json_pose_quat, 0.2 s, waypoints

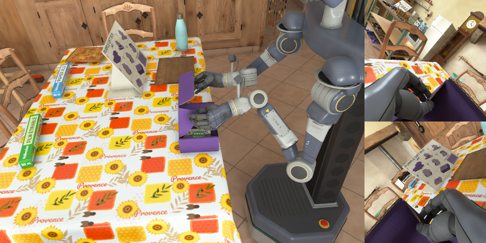R 517 -87 937, 90 36 -25, 37 -93 -1, 6, tips 16 36 125, 21 58 126, 3 57 127, -12 54 121, -27 50 109. L 525 108 937, 86 -44 -25, -45 -89 0, 5, tips 16 -37 125, 20 -57 126, 4 -57 126, -12 -55 121, -28 -51 109. Base. Camera 539 968 1593, 3 -78 -62, -100 3 -8
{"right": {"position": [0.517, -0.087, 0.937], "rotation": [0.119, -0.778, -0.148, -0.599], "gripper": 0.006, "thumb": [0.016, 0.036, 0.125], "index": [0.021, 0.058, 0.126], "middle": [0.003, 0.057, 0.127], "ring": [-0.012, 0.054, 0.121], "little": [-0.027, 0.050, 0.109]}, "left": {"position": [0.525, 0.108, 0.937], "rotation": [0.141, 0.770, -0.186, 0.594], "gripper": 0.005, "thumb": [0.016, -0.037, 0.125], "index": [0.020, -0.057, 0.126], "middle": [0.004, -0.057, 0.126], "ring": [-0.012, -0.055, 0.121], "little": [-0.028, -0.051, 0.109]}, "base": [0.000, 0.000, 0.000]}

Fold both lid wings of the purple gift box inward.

{"right": {"position": [0.518, -0.078, 0.934], "rotation": [0.129, -0.776, -0.163, -0.596], "gripper": 0.000, "thumb": [0.014, 0.048, 0.121], "index": [0.020, 0.047, 0.123], "middle": [0.004, 0.048, 0.123], "little": [-0.028, 0.050, 0.109]}, "left": {"position": [0.526, 0.102, 0.935], "rotation": [0.149, 0.769, -0.196, 0.589], "gripper": 0.000, "thumb": [0.015, -0.049, 0.120], "index": [0.020, -0.048, 0.123], "middle": [0.004, -0.051, 0.123], "little": [-0.028, -0.052, 0.109]}}
